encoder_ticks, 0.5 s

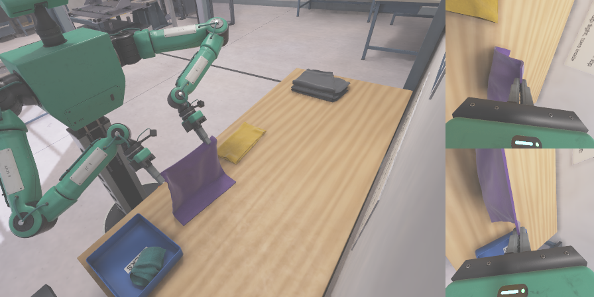R joints 41 23 -63 124 13 -100 158, 529 -43 1013, 64 6 -77, 77 -1 64, 3. L joints 93 52 -119 132 28 -67 10, 532 203 1014, 65 -5 -76, 76 0 65, 4. Torso joints 747. Base. Camera 1110 -301 1646, -52 53 -67, 77 63 -10
2517,2311,1333,3458,2194,907,3845,3,3104,2634,692,3551,2368,1282,2157,4,747,0,0,2048

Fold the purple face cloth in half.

2517,2311,1333,3461,2194,903,3847,0,3105,2635,692,3556,2367,1279,2158,5,747,0,0,2048
